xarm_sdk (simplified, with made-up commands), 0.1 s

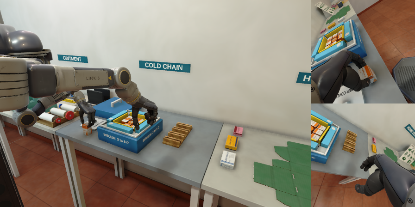R 384 -390 252, 0 0 -100, 100 1 0, 47, tips 15 16 124, 23 78 125, 7 78 125, -10 40 66, -21 39 59. L 336 122 69, -16 -6 -98, -41 91 1, 33, tips 15 -23 124, 23 -71 125, 6 -71 125, -10 -40 61, -21 -40 55. Base. Camera -9 -896 589, 62 69 -36, 74 -67 0
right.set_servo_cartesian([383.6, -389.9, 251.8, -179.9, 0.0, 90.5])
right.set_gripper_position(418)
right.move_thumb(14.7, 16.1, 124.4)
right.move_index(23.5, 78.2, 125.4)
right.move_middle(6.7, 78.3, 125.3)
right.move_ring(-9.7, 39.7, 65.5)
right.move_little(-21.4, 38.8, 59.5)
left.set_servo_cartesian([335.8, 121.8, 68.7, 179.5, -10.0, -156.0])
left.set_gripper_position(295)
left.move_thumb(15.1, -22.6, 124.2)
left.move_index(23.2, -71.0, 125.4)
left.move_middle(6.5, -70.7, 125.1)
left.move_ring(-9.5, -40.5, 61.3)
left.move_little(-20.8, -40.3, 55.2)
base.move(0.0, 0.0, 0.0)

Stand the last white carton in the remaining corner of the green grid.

right.set_servo_cartesian([383.5, -389.9, 251.8, -179.9, 0.0, 90.5])
right.set_gripper_position(421)
right.move_thumb(14.8, 15.8, 124.4)
right.move_index(23.5, 78.4, 125.5)
right.move_middle(6.6, 78.4, 125.3)
right.move_ring(-9.8, 39.6, 65.5)
right.move_little(-21.2, 38.8, 59.5)
left.set_servo_cartesian([335.7, 122.1, 73.9, 179.5, -10.0, -156.0])
left.set_gripper_position(163)
left.move_thumb(16.1, -34.6, 122.2)
left.move_index(22.7, -65.7, 124.5)
left.move_middle(6.3, -64.3, 123.3)
left.move_ring(-9.6, -40.5, 58.7)
left.move_little(-20.8, -40.3, 53.5)
base.move(0.1, 0.0, 0.0)
